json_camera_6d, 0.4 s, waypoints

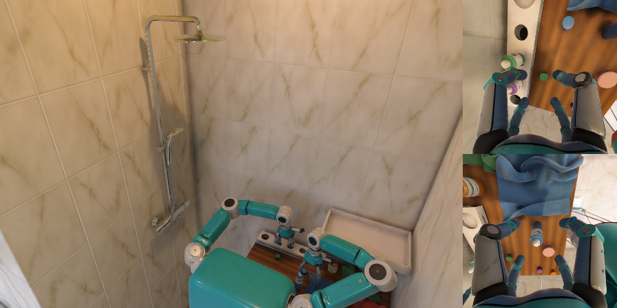R 383 558 1391, 0 87 49, -96 13 -23, 81, tips 0 -47 123, 47 0 123, 0 47 123, -47 0 123. L 299 475 1587, 15 79 60, 46 48 -75, 57, tips 0 35 123, 35 0 123, 0 -35 123, -35 0 123. Base. Camera 1357, 0 -87 -49
{"right": {"position": [0.383, 0.558, 1.391], "rotation": [0.268, 0.468, -0.842, -0.963, 0.132, -0.234], "gripper": 0.081, "thumb": [0.000, -0.047, 0.123], "index": [0.047, 0.000, 0.123], "middle": [0.000, 0.047, 0.123], "ring": [-0.047, 0.000, 0.123]}, "left": {"position": [0.299, 0.475, 1.587], "rotation": [0.875, -0.387, 0.291, 0.460, 0.479, -0.748], "gripper": 0.057, "thumb": [0.000, 0.035, 0.123], "index": [0.035, 0.000, 0.123], "middle": [0.000, -0.035, 0.123], "ring": [-0.035, 0.000, 0.123]}, "base": [0.000, 0.000, 0.000]}

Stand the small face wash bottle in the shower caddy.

{"right": {"position": [0.383, 0.558, 1.391], "rotation": [0.268, 0.468, -0.842, -0.963, 0.132, -0.233], "gripper": 0.081, "thumb": [0.000, -0.048, 0.124], "index": [0.047, 0.000, 0.124], "middle": [0.000, 0.047, 0.124], "ring": [-0.048, 0.000, 0.123]}, "left": {"position": [0.250, 0.505, 1.519], "rotation": [0.755, -0.501, 0.423, 0.623, 0.349, -0.699], "gripper": 0.057, "thumb": [0.000, 0.035, 0.123], "index": [0.035, 0.000, 0.123], "middle": [0.000, -0.036, 0.123], "ring": [-0.035, 0.000, 0.123]}, "base": [0.000, 0.000, 0.000]}
